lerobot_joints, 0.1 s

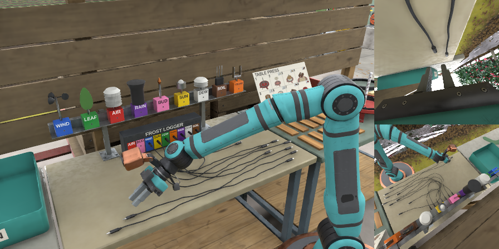R joints -51 6 113 69 30 -88, 465 655 71, 7 81 -58, -100 8 -1, 23. Camera -346 925 768, 76 -47 -44, -54 -84 -4
{"j1.pos": -50.7, "j2.pos": 6.0, "j3.pos": 112.8, "j4.pos": 68.8, "j5.pos": 29.5, "j6.pos": -87.8, "grip.pos": 21}

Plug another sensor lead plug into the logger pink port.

{"j1.pos": -50.8, "j2.pos": 6.4, "j3.pos": 112.4, "j4.pos": 68.9, "j5.pos": 30.8, "j6.pos": -88.5, "grip.pos": 21}
